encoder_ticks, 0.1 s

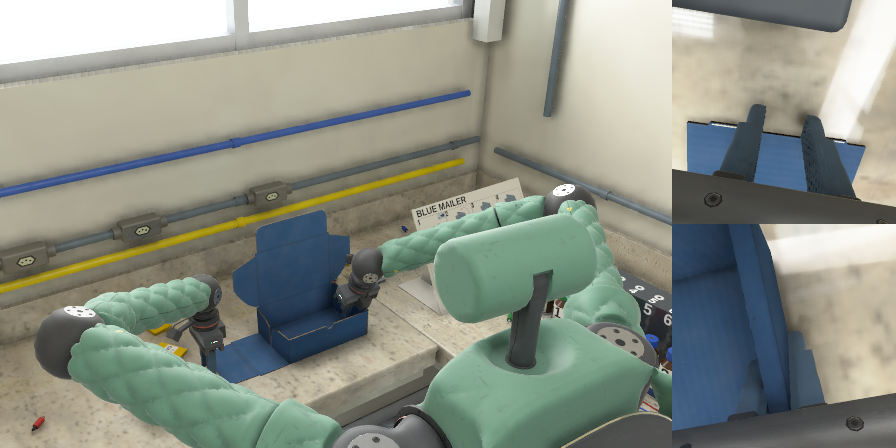R joints 99 44 -119 100 -110 54 -116, 881 -243 21, 41 1 -91, 3 -100 0, 9. L joints 99 34 -118 89 98 -67 140, 865 171 20, 1 0 -100, 100 -3 1, 29. Torso joints 720. Base. Camera -506 669 1121, 76 -48 -45, -53 -85 1
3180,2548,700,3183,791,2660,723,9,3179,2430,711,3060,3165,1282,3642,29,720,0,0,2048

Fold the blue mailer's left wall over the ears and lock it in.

3177,2550,697,3186,772,2653,730,0,3170,2426,711,3055,3161,1287,3644,29,720,0,0,2048
